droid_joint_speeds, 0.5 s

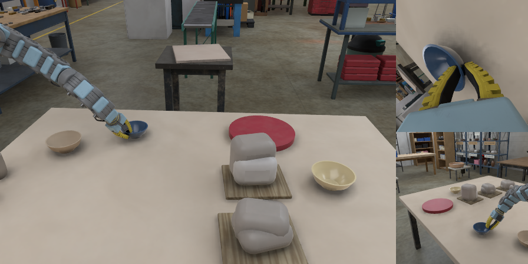R joints 47 -3 -27 17 -23 -25 -15, 554 158 35, 24 50 -83, -36 -75 -55, 10. Torso joints 505. Base. Camera 987 -1097 766, -7 87 -49, 100 7 -1

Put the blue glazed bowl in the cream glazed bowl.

[-0.15, -0.01, -0.08, 0.09, -0.12, -0.06, 0.05, 0.96, 0.000, 0.000, 0.000, 0.000]
